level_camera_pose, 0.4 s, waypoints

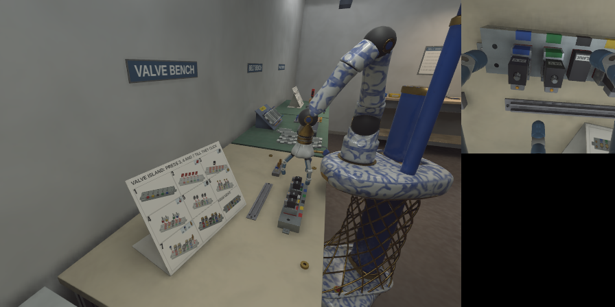R 307 442 840, 0 100 1, -74 0 -67, 117, tips 0 -66 147, 58 34 147, -57 33 147. Base. Camera 565, 0 38 92, 100 -1 0
R577611460500600501426500433117t500500500i500500500m500500500 B500500500

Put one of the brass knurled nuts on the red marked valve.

R578611445500600500448500415090t500510500i485492500m516490500
